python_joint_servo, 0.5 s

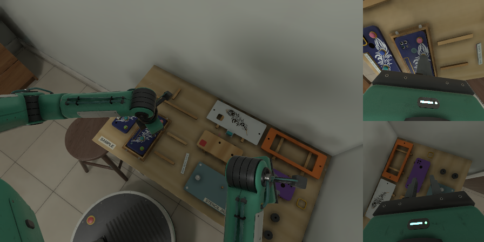R joints 33 14 -46 99 -2 -104 -106, 627 -133 162, 49 -33 -81, -56 -83 -1, 34. L joints 7 34 -29 112 34 -99 -143, 435 257 38, 1 0 -100, 2 -100 0, 0. Torso joints 773. Base. Camera 365 -61 804, 21 34 -91, 84 -55 -1
right.servo_j([0.583, 0.243, -0.810, 1.724, -0.039, -1.816, -1.843])
right.gripper.move(0.034)
left.servo_j([0.129, 0.598, -0.506, 1.959, 0.591, -1.725, -2.493])
left.gripper.move(0.000)
torso.move(0.773)
base.move(0.000, 0.000, 0.000)

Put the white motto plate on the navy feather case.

right.servo_j([0.583, 0.245, -0.809, 1.736, -0.039, -1.825, -1.843])
left.servo_j([0.119, 0.549, -0.508, 2.067, 0.488, -1.775, -2.330])
left.gripper.move(0.025)
torso.move(0.772)
